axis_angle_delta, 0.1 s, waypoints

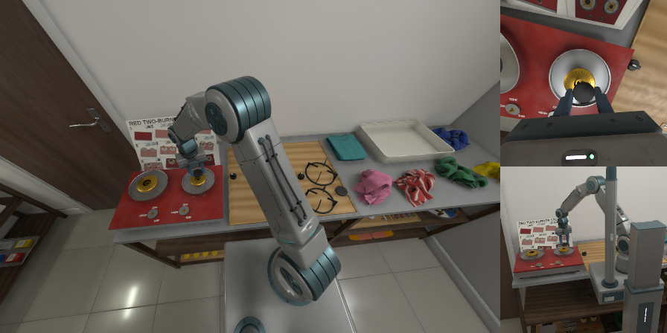R 473 340 161, 0 0 -100, 33 -94 0, 41. Base. Camera 0 144 759, 63 -6 -78, -9 -100 0

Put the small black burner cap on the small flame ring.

position: -0.1 0.8 -0.6; rotation: 0.55 -0.02 0.83 0.9; gripper: 3.1
base: 0.0 0.0 0.0
